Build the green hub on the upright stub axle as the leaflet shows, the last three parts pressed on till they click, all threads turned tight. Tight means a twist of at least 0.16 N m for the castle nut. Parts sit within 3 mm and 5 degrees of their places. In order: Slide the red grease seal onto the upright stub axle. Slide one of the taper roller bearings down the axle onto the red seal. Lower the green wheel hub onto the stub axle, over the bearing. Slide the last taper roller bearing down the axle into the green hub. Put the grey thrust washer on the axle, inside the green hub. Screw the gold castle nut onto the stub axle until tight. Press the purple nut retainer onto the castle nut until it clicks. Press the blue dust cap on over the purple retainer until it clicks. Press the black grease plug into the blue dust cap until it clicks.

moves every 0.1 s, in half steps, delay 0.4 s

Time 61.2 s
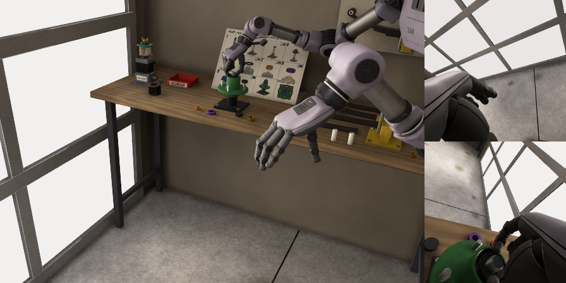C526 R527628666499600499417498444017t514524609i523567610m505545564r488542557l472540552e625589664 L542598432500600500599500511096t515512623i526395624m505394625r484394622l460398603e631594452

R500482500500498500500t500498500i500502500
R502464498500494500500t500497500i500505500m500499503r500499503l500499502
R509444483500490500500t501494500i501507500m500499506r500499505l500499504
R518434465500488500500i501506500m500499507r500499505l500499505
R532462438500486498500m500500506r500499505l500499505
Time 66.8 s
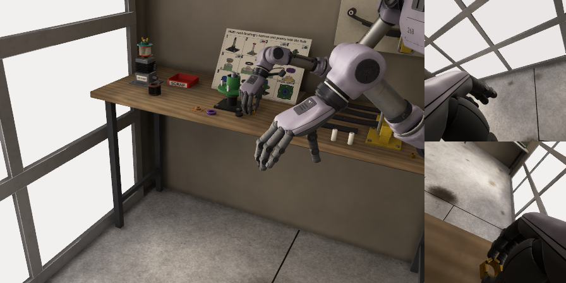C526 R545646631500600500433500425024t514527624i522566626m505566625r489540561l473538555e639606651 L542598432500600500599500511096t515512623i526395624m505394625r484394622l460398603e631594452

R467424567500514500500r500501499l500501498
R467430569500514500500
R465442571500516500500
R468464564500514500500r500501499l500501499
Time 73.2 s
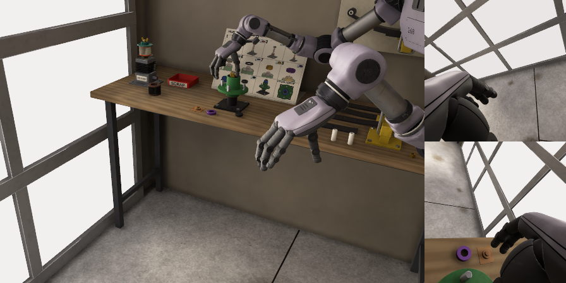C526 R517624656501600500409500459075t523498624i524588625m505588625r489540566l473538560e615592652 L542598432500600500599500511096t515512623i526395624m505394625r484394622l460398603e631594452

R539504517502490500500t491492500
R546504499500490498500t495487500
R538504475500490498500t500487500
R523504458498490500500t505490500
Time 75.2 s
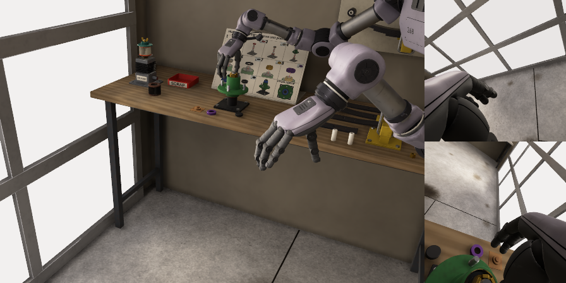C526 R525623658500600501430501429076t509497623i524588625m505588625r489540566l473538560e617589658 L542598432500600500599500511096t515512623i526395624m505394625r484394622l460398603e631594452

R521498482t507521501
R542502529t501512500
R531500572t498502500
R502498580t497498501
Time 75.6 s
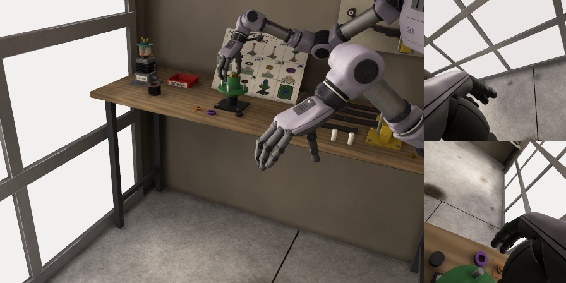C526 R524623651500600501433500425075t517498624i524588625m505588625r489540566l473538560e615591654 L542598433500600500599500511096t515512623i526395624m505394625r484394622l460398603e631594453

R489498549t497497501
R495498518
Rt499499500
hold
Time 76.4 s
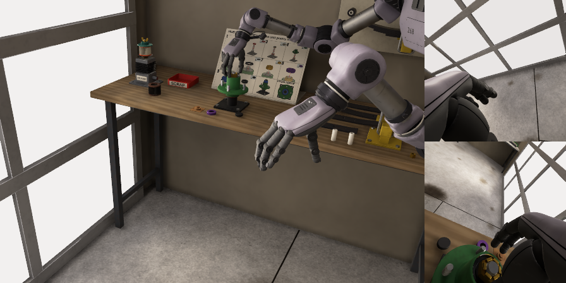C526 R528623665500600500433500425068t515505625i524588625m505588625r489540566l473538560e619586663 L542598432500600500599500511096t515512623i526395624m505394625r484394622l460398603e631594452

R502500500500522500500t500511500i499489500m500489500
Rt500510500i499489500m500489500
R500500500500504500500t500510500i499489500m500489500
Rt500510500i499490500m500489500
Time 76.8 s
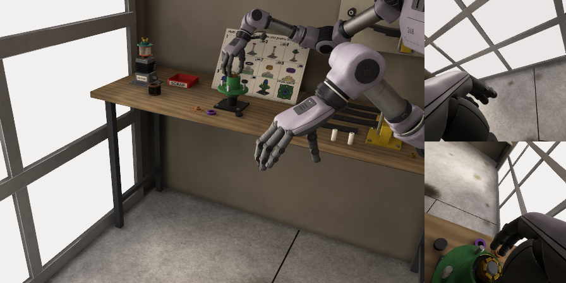C526 R528623665500600500425500434052t515513625i523580625m505580625r489540566l473538560e622587664 L542598432500600500599500511096t515512623i526395624m505394625r484394622l460398603e631594452

Rt500511500i500499500m500500499
Rt500503499i500497499m500498499
R502502502500504500500t502521492i499487496m500489495r500500498l500500498
R500502500500532500500t504537482i498476491m500478490r500500497
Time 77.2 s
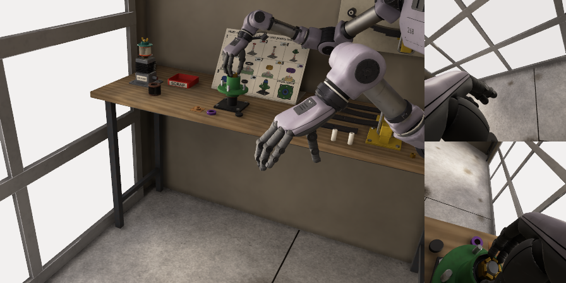C526 R528623665500600500421500438028t515525625i522567626m505567626r489540566l473538560e624587665 L542598432500600500599500511096t515512623i526395624m505394625r484394622l460398603e631594452

R500502502500560500500t506544476i498473489m500475488r500500497l500500497
R500500502500570500500i498475490r500500497
R500500502500574500500t511544477i498474490m500474488r500500497l500500498
R498500502502576500500t513543477i498474489r500500497l500500498
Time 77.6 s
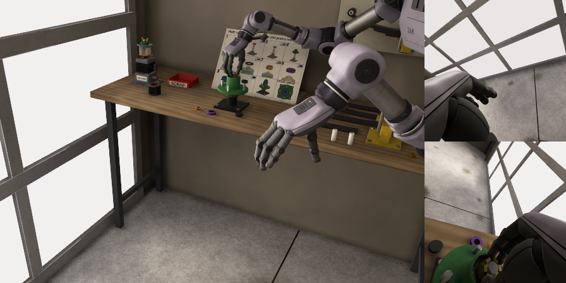C526 R528623665500600500416500446024t513528624i522566625m505567625r489540564l473538558e626589665 L542598432500600500599500511096t515512623i526395624m505394625r484394622l460398603e631594452

R498498502502570500500t515543477m500476488r500501497l500500498
R500498504502544500500t516541478i498476490m500478489r500501497l500501498
R500498504502518500500t519539480i498478491m500479490l500501498
Rt521537482i498480492m500480491r500501498l500501498
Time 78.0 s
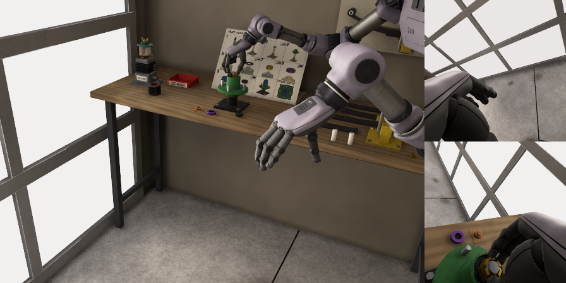C526 R528623664500600500400500497020t507529623i522565625m505565625r489540560l473538555e631595661 L542598432500600500599500511096t515512623i526395624m505394625r484394622l460398603e631594452

Rt522536484i498481493m500481492l500501498
Rt516528490i499485495m500486494
Rt506510498i499495498m500495498l500500501
Rt499500500i500499500m500501500r500499501
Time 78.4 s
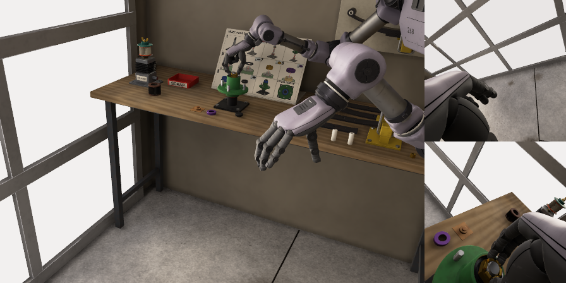C526 R528623664499600500401499516020t504530622i522564625m505565625r488542557l473539553e631599657 L542598432500600500599500511096t515512623i526395624m505394625r484394622l460398603e631594452

Ri500500499
Rt500500499i500499500m500501500
Rt500500499i500500499m500501500
Rt500497500i500501500m500503500
Rt504492501i501506500m500506500r500500503l500499502
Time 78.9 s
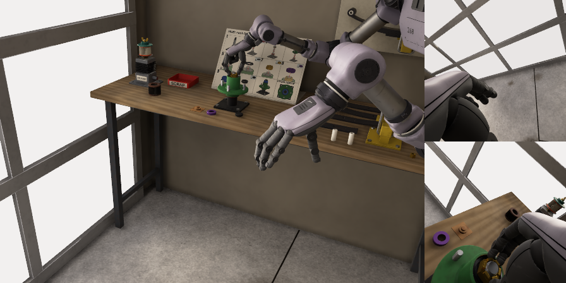C526 R528623665500600500401499517024t504528623i522567625m505566625r488541557l473539553e631599657 L542598432500600500599500511096t515512623i526395624m505394625r484394622l460398603e631594452

R500500502t507490501i501510500m500509500r500499505l500499504
Rt508493501i501510500r500499506l500499504
Rt506497501i500504500m500503500r500499505l500499504
Rt504500501i500499500r500500504
R500500500500494500500i500497500m500499500
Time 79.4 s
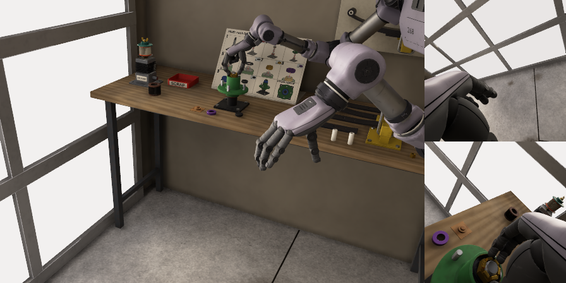C526 R528623665500600501402500518034t506523623i523572625m505571625r488541559l473538554e631599657 L542598432500600500599500511096t515512623i526395624m505394625r484394622l460398603e631594452

R500500500500462498500l500500501
R500500500500428498500t501500500
R500498502498412500500
R500498500498414502500
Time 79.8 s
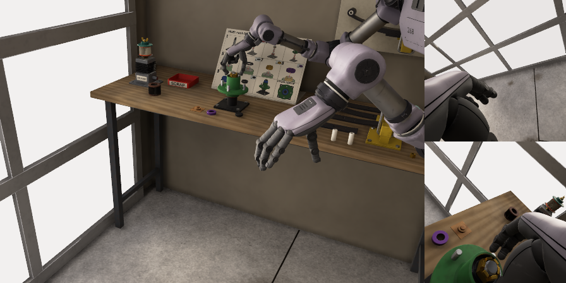C526 R528623665500600500401500517044t514518624i523577625m505576625r489540565l473537559e631598657 L542598432500600500599500511096t515512623i526395624m505394625r484394622l460398603e631594452

R498498498498446502500
R498500496
hold
R500500498
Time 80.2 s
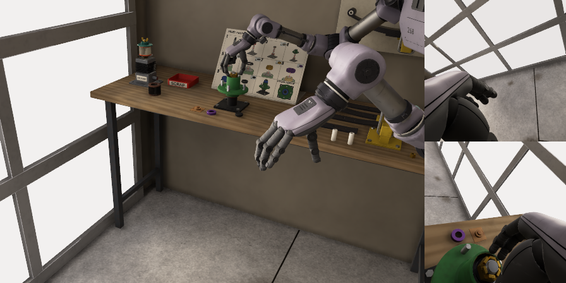C526 R529623665501600501406501466042t515518624i523576625m505575625r489540566l473537560e628590665 L542598432500600500599500511096t515512623i526395624m505394625r484394622l460398603e631594452

hold
hold
Rt500502500i500499500m500498500
Rt500505500i500495500m500495500
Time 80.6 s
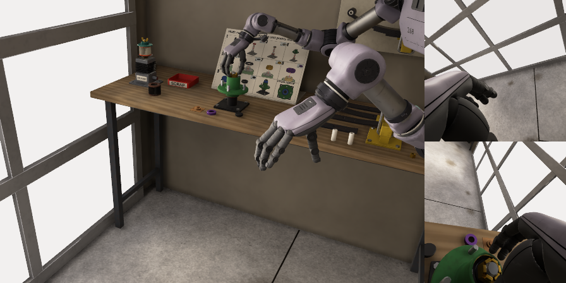C526 R528623664500600500413500451042t515518624i523576625m505575625r489540566l473537560e627589665 L542598432500600500599500511096t515512623i526395624m505394625r484394622l460398603e631594452

Rt500508500i499492500m500492500
Rt500510500i499490500m500490500
Rt500511500i499490500
Rt500498500i500495500m500499500
Rt502518494i499493497m500491496r500500499l500500499
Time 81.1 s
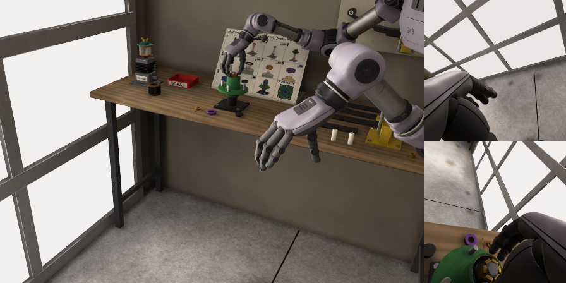C526 R528623664500600500413500452036t515521624i523573625m505572625r489540566l473537560e627589665 L542598432500600500599500511096t515512623i526395624m505394625r484394622l460398603e631594452

Rt504537485i499484494m500483492r500500497l500500497
R500500500500504500500t507549474i498477490m500477488
R500500500500530500500r500500497l500500497
R498500500500560500500t507548474i498475490m500475488r500500497l500500498
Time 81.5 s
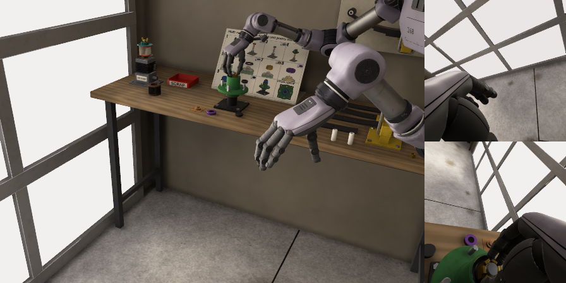C526 R528623664500600500413500452027t515524625i522566626m505566626r489540566l473537560e627589665 L542598432500600500599500511096t515512623i526395624m505394625r484394622l460398603e631594452

R498500500500572500500l500500498
R496500500500574500500t511546475r500500497l500500498
R496500502502576500500t514544477i498479491m500477488l500501498
R498498502502570500500t517541480i498481493m500479490r500501497l500501498
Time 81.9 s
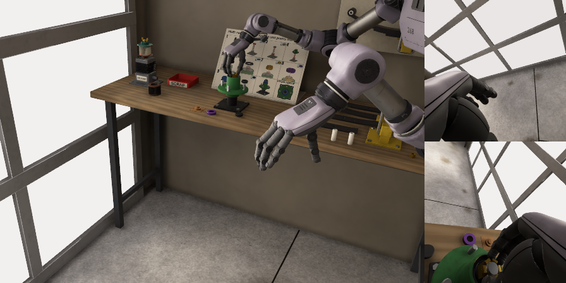C526 R528623664500600500406500465023t512528624i522565625m505566625r489540562l473537556e630592664 L542598432500600500599500511096t515512623i526395624m505394625r484394622l460398603e631594452

R498498502502544500500t520538483i499484494m500482491l500501498
R500498504502518500500t523536485i499485495m500483492r500501498
Rt525534487i499487496m500484493r500501499l500501499
Rt526532488i499488496m500485494r500501499
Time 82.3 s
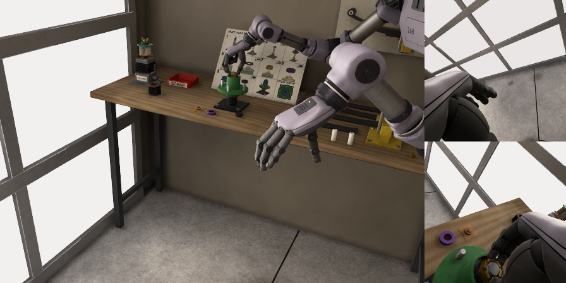C526 R528623664500600500402500519019t502529622i522562624m505564625r489540559l473538553e629600655 L542598432500600500599500511096t515512623i526395624m505394625r484394622l460398603e631594452

Rt518525493i499490497m500489496
R500498500t506509499i500496499m500497499
Rt498500500i500499500m500501500r500499501l500499500
hold
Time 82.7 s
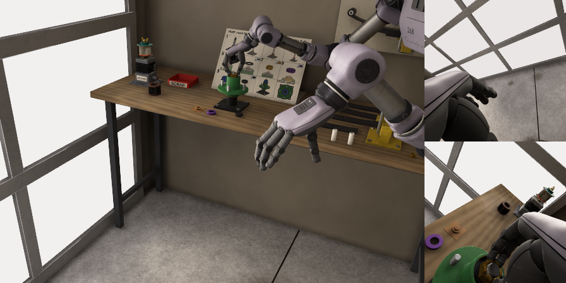C526 R528623665499600500405499531020t502529623i522563625m505563625r488542556l473539552e629601653 L542598432500600500599500511096t515512623i526395624m505394625r484394622l460398603e631594452

R502494500500504498500t500500499i500500499m500501499
R502480500t501500499i500500499m500501499
R496466496500504500500t501498499i500501499m500503499
R474456476500504500500t504493501i501506500m500506501r500499502l500500503
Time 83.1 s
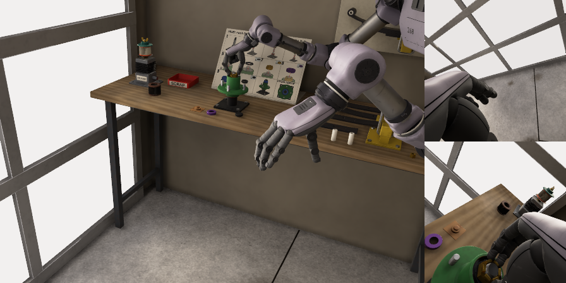C526 R528623665500600500405500531023t501527623i522565625m505565625r488542557l473539551e629601653 L542598432500600500599500511096t515512623i526395624m505394625r484394622l460398603e631594452

R452456449500506500500t508491502i501510501m500509501r500499505l500499505
R433476433500506500500t510492502i501510501m500509501r500499506l500499505
R431510429500506500500t508496501m500505500r500500506l500500504
R446552442500506500500t505498501i500501500r500500504l500500503
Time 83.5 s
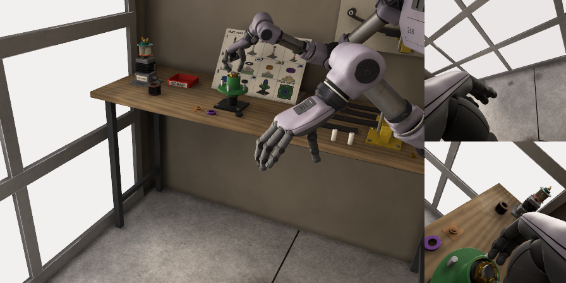C526 R527618664500600500406500534026t501526622i522566624m505567624r488541557l473538552e624600650 L542598432500600500599500511096t515512623i526395624m505394625r484394622l460398603e631594452

R463586460502506500500t503500500
R478604475502506500500
R483612481500506500500
R485612485500506502500
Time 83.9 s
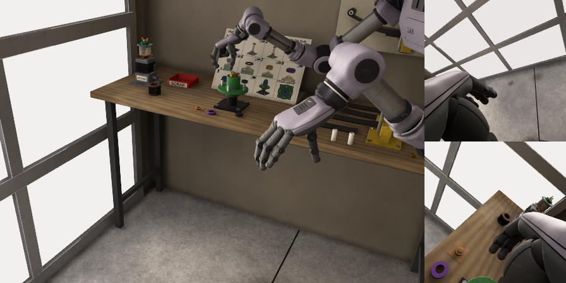C526 R513616650500600499407500538045t512517624i523577626m505577625r489540564l473538558e610600630 L542598432500600500599500511096t515512623i526395624m505394625r484394622l460398603e631594452

R487604485
R491580491500504502500
R494552494
R498526500
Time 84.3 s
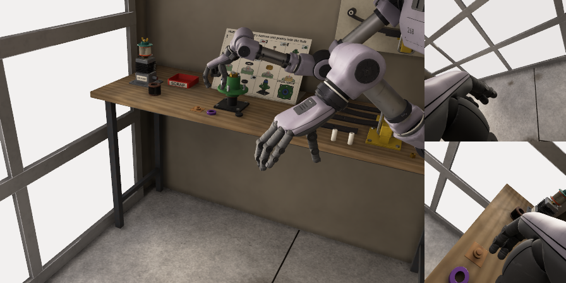C526 R508638644501600500409501542044t515517624i523576625m505577625r489540566l473537559e609602622 L542598432500600500599500511096t515512623i526395624m505394625r484394622l460398603e631594452

hold
hold
R500500500
R500504500
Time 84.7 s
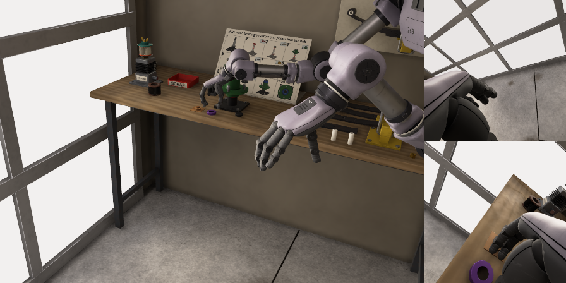C526 R506653642500600500410500544044t515517624i523576625m505577625r489540566l473537559e608601619 L542598432500600500599500511096t515512623i526395624m505394625r484394622l460398603e631594452

R500516500
R500528500
R500524500
R500514500
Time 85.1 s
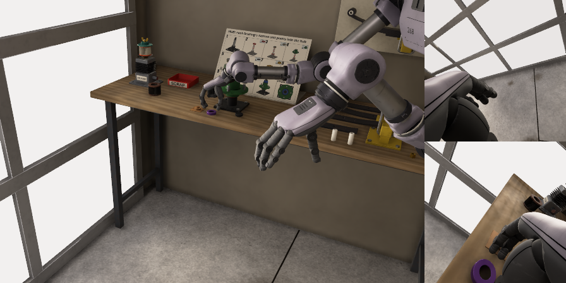C526 R506654642500600500410500544044t515517624i523576625m505577625r489540566l473537559e608601619 L542598432500600500599500511096t515512623i526395624m505394625r484394622l460398603e631594452

R500506500
hold
Ri500501500
Rt501500500
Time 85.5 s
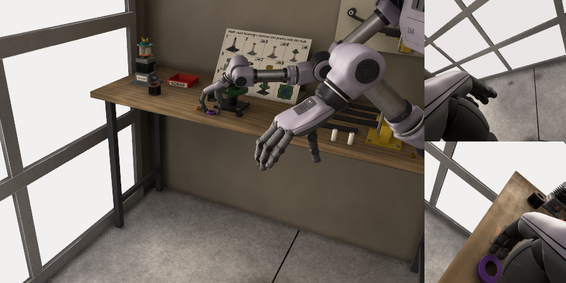C526 R506658642500600500410500544044t515517624i523576625m505576625r489540566l473537559e608601618 L542598432500600500599500511096t515512623i526395624m505394625r484394622l460398603e631594452

Rt501501500i500499500m500499500
R502504500t500505500i500495500m500495500
R502506500t500508500i499492500m500492500
R502504500t500511500i499490500m500490500
Rt501504500i500499500m500499500
Rt501507499i500499499m500500499r500500497l500500498
R502502500t501507498
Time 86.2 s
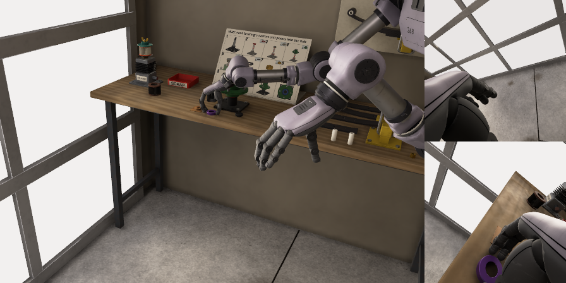C526 R506658642500600500410500544037t515520624i523572625m505572625r489540566l473537559e608601618 L542598432500600500599500511096t515512623i526395624m505394625r484394622l460398603e631594452

R502490500t501510498i500495499m500496499r500500497l500500497
R502472500502496500500m500495499r500500497
R507444508500492500500t500507499i499494499l500500498
R513424513500490500500r500500497l500500498
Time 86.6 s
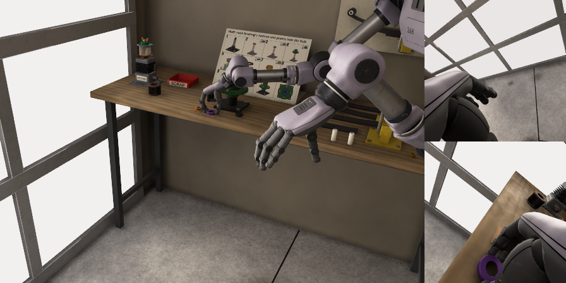C526 R506658642500600500410500544034t515522624i523571625m505571625r489540563l473538557e608601618 L542598432500600500599500511096t515512623i526395624m505394625r484394622l460398603e631594452

R520412523500490500500t500508499l500501498
R526412528500488498500
R530412532500488498500r500501499l500501499
R532410534500488500500
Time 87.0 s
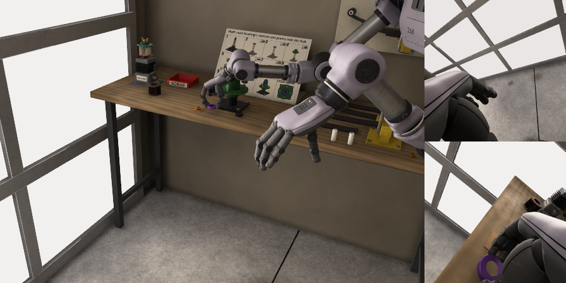C526 R507647644500600500408500539033t515522624i523570625m505570625r489540560l473538555e610603621 L542598432500600500599500511096t515512623i526395624m505394625r484394622l460398603e631594452

R537416538498486500500
R541426543498484498500r500501499l500501499
R550450553500486498500
R556472558500488500500
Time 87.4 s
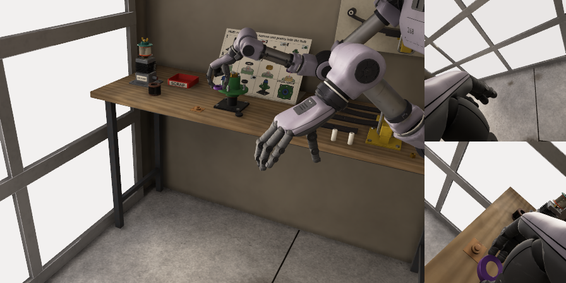C526 R514628650500600501405499531033t514522625i523570625m505570625r488541558l473539553e614603632 L542598432500600500599500511096t515512623i526395624m505394625r484394622l460398603e631594452

R545494547
R528502530498496498500
R511504511
R502500504
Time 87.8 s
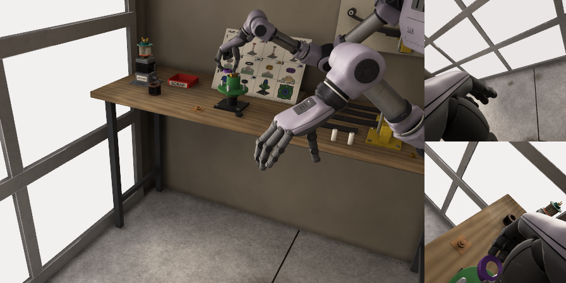C526 R524617661500600501402500521033t514522625i523570625m505570625r488542557l472540552e624599651 L542598432500600500599500511096t515512623i526395624m505394625r484394622l460398603e631594452

hold
R500500500
R500502500
R500508500
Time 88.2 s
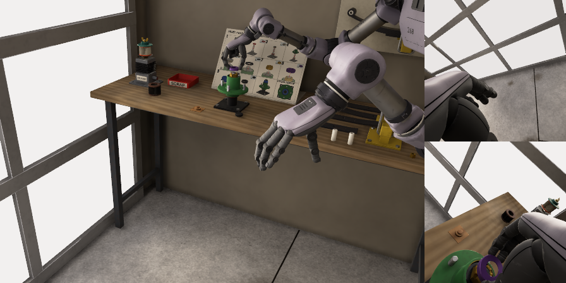C526 R528617665501600500402501519033t514522625i523570625m505570625r488542557l472540552e628597658 L542598432500600500599500511096t515512623i526395624m505394625r484394622l460398603e631594452

R500516502
R500520502
R500522500
R500518500
R500512500t502509498
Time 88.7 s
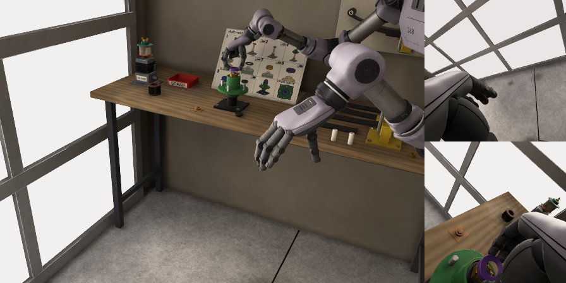C526 R528619665501600500402501519033t514522625i523570625m505570625r488542557l472540552e629597657 L542598432500600500599500511096t515512623i526395624m505394625r484394622l460398603e631594452

hold
hold
hold
Rt500504500i500498500m500498500
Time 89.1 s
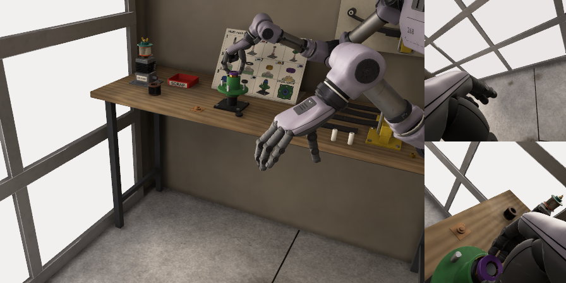C526 R528622665501600500402501520033t514522624i523570625m505570625r488542557l472540552e629599656 L542598432500600500599500511096t515512623i526395624m505394625r484394622l460398603e631594452

R500498500t499500500i500499500m500500501
Rt500499500i500501500m500501500
R500498500
R500490500t500499500i500501500m500501499
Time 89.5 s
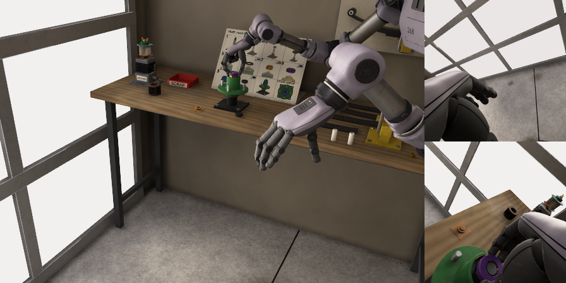C526 R528622665501600500402501520034t515521624i523570625m505570625r488542557l472540552e629599656 L542598432500600500599500511096t515512623i526395624m505394625r484394622l460398603e631594452

R500482500t500499500i500501500m500502500
Rt500497500i500503500m500503500
R500496500t500498500i500503500m500504500r500499502l500499501
Ri500503500r500499505l500499504
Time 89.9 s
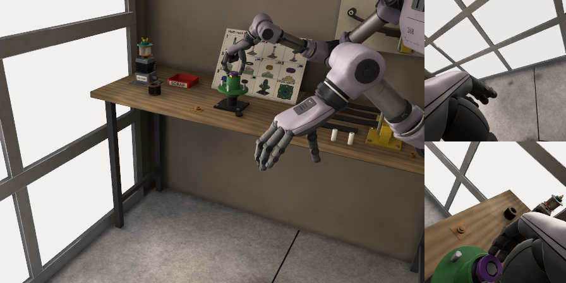C526 R528621665501600500402501519037t515520624i523572625m505571625r488542557l472540552e629598657 L542598432500600500599500511096t515512623i526395624m505394625r484394622l460398603e631594452

Rr500499506l500498505
Rr500499505l500499505
Rr500499504
R502500500t500505500i500496500m500497500l500500502
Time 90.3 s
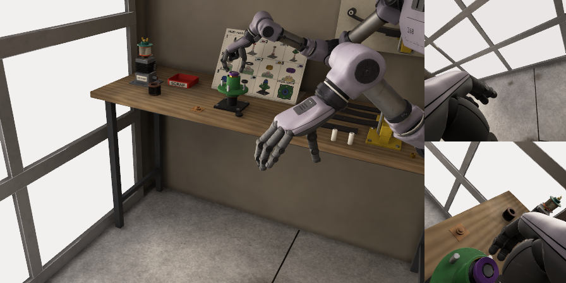C526 R528620665501600500402501519042t515518624i523575625m505575625r488541560l473539554e629598657 L542598432500600500599500511096t515512623i526395624m505394625r484394622l460398603e631594452

R502498500t500508500i499493500m500493500
R502498500t500511500i499490500m500490500
Rt500510500i499495500m500490500
Rt500504500i499494500m500495500
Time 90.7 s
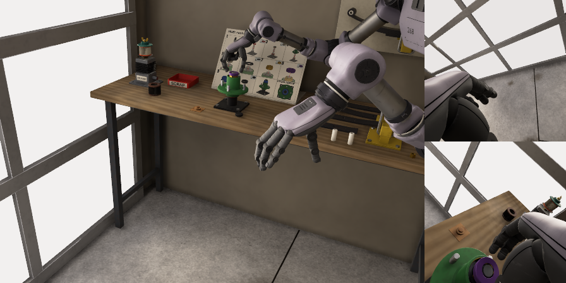C526 R528620665501600500402501519041t515519625i523575625m505575625r489540566l473538559e629598657 L542598432500600500599500511096t515512623i526395624m505394625r484394622l460398603e631594452

R500502500i500498500m500499500
R502508498t501508498i499494499m500497499r500500499l500500499
R506520498t500501500i500498500m500499500r500500501l500500501
R510528495t500504499i500497499m500498499r500501500l500500501
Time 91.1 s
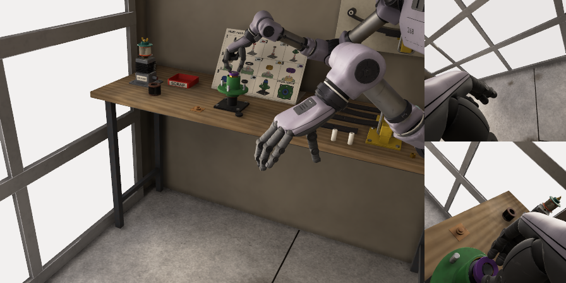C526 R528619665501600500402501519020t515530625i522566626m505564625r489540566l473538559e629598657 L542598432500600500599500511096t515512623i526395624m505394625r484394622l460398603e631594452

R516540495t501509498i500495499m500497499r500501498l500500498
R518544493t502512497i500495499m500496499r500500497
R518544493t502511497m500498499r500500497
R514530495500500494500t502512497m500499500r500500497l500500498
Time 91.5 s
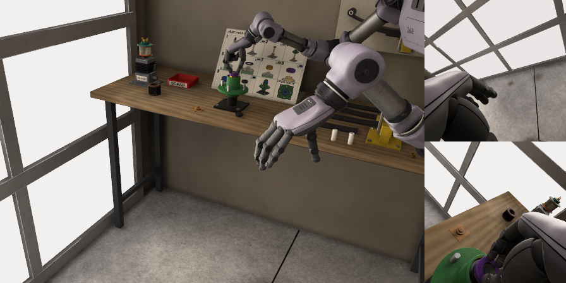C526 R528620665499600500402499519017t514530624i522563625m505562625r489540566l473538560e631598657 L542598432500600500599500511096t515512623i526395624m505394625r484394622l460398603e631594452

R504508500t502510497r500500497l500500498
R500496500r500500497l500500498
R498496500t501507498i500495499m500501500r500501497l500500498
Rt500494502i500503501m500504502r500500506l500500504
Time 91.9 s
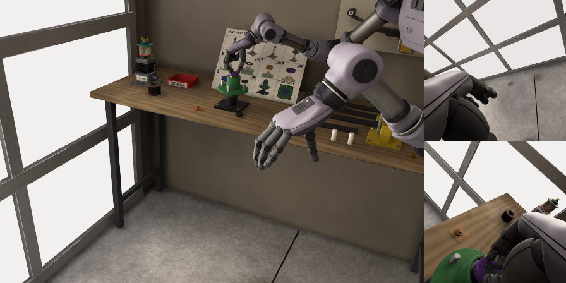C526 R529620665497600500402497520015t514531624i522563625m505559623r489541562l473538557e632599658 L541598433500600500599500511096t515512623i526395624m505394625r484394622l460398603e631594452

Rr500499506
Rm500502501r500499506
R502490498500496500500t500495501i500504500m500504500r500500502
R502474494500492500500t500493500i501507500m500507500
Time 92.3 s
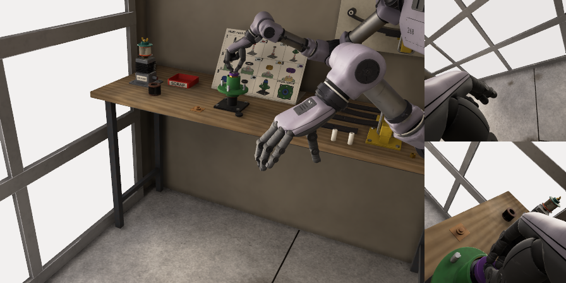C526 R528620665500600500402500519008t515537623i522559625m505560624r489541560l473538556e630598657 L542598432500600500599500511096t515512623i526395624m505394625r484394622l460398603e631594452

R506470474500484500500t500490500i501510500m500510500
R516480443500474500500t500489500i501511500m500510500
R524492416500468500500t500489500i501511500m500511500
R529498400500464498500t500489500i501510500m500511500
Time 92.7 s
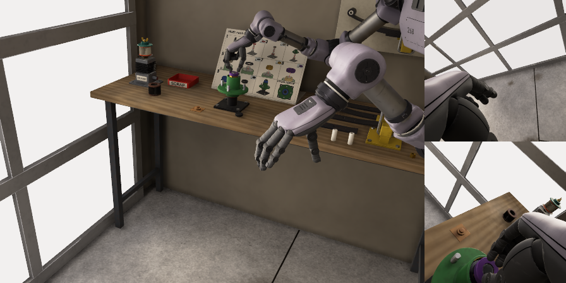C526 R529617664500600500401500517022t515528625i522565625m505566625r489540566l473538559e630597658 L542598432500600500599500511096t515512623i526395624m505394625r484394622l460398603e631594452

R533504395498464498500t500490500i501509500m500510500
R539514399498464500500t500493500
R550526408500462500500
R557538426500462498500
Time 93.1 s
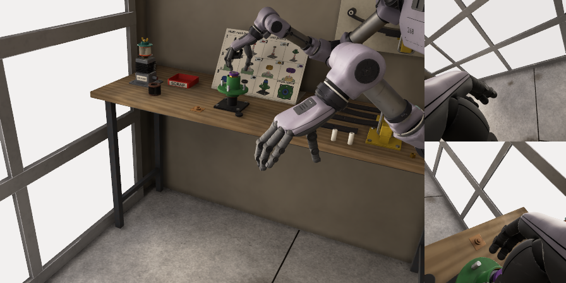C526 R533614647500600501400500494050t515515625i523580625m505580626r489540566l473538559e631601654 L542598432500600500599500511096t515512623i526395624m505394625r484394622l460398603e631594452

R564552443498462498500i500501500
R571564459498462500500
R580572464498462500500
R580574468498464498500
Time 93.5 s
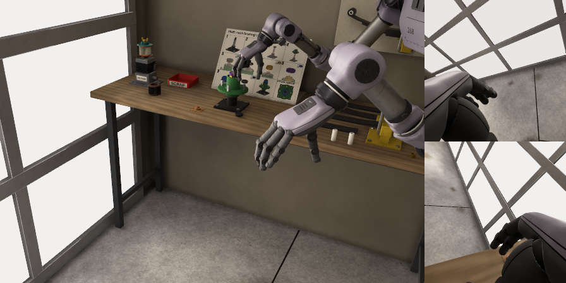C526 R543619628500600501406500467062t515508625i524585625m505586625r489540566l473538559e637608645 L542598432500600500599500511096t515512623i526395624m505394625r484394622l460398603e631594452

R578576472500466498500
R576574473500466500500
R564562475498472500500
R547544483498480500500
